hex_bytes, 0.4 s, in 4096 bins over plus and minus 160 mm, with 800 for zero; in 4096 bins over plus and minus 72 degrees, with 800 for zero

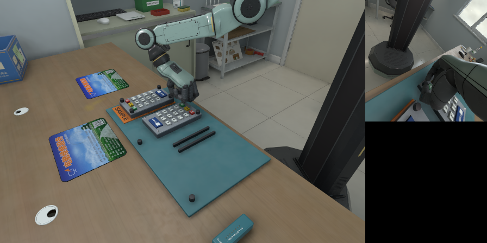R -10 481 736, 1 100 -1, 86 -2 -50, 4, tips 22 39 129, 24 73 131, 8 52 90, -13 49 80. Base. Camera 522, -2 62 78, 100 2 0

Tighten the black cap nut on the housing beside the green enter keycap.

8037FF80E7FF7FB853FFF7FA8408007FE7BA801800800800800800800800800800
